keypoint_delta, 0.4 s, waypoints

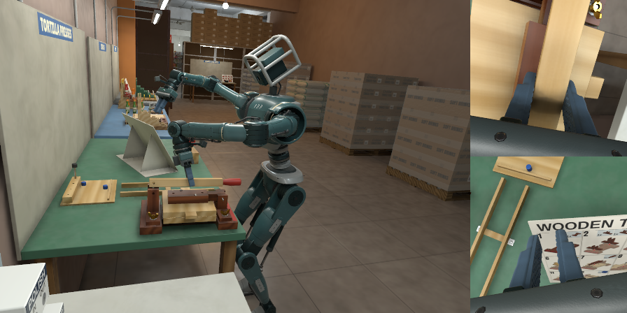R -375 250 1541, -37 82 -43, -76 0 65, 18. L -132 439 1073, 29 94 -16, 25 -24 -94, 30. Base. Camera 1387, 2 29 96, 100 -8 0

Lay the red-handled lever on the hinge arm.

R500500500 L504499483489515545495498525 B500500500
